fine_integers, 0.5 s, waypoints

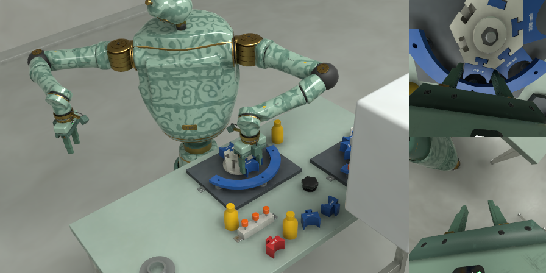R 334 -404 149, 0 0 -100, 99 -12 0, 47. L 343 237 45, 0 -1 -100, -64 77 -1, 64. Base. Camera 1765 278 1244, -80 -11 -59, -7 99 -8
33435,-40440,14857,23448,20839,21,4682,34298,23709,4471,10610,-29531,159,6384,0,0,0

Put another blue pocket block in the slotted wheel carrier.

33398,-40446,14888,23606,20787,2,4682,34445,23925,7455,10620,-29549,-22,6384,7,0,-13
